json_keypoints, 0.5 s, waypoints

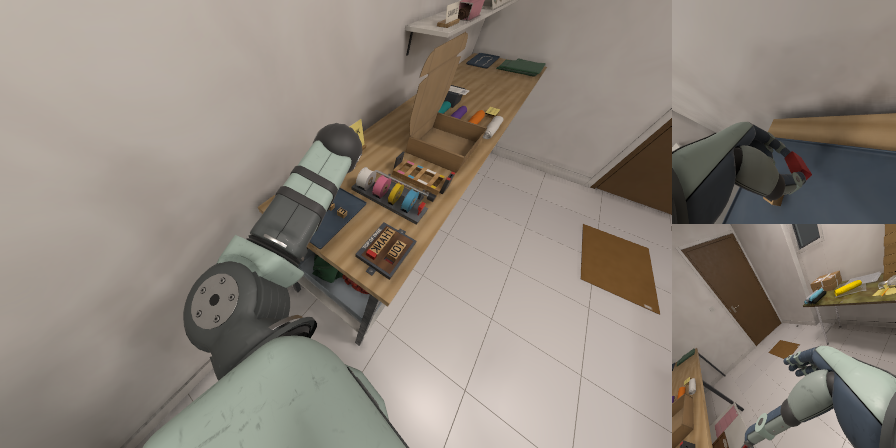R 460 -226 385, 68 65 -33, 61 -76 -24, 81, tips 13 -10 103, 18 89 104, 3 90 105, -11 90 102. L 433 602 69, 7 15 -99, 89 -46 0, 14, tips 13 -21 104, 13 -58 105, 6 -36 55, -8 -34 50. Base. Head 49 51. Camera 103 58 621, 40 47 -78, 76 -65 0
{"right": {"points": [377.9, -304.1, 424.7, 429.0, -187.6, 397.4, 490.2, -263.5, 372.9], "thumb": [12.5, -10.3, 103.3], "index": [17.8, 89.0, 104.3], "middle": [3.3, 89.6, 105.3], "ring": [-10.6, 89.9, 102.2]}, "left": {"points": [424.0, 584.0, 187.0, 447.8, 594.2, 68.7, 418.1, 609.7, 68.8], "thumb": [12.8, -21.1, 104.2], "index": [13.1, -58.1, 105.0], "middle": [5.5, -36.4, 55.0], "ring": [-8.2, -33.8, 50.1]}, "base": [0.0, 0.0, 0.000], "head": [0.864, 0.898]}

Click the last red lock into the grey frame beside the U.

{"right": {"points": [378.0, -305.0, 424.3, 429.1, -188.4, 397.2, 490.3, -264.4, 372.7]}, "left": {"points": [421.8, 488.1, 188.4, 441.9, 497.1, 70.0, 426.3, 510.2, 70.1], "thumb": [14.0, -37.5, 99.3], "index": [15.2, -41.4, 100.1], "middle": [5.5, -37.5, 53.1], "ring": [-8.2, -34.8, 47.3]}, "base": [0.0, -0.1, 0.000]}
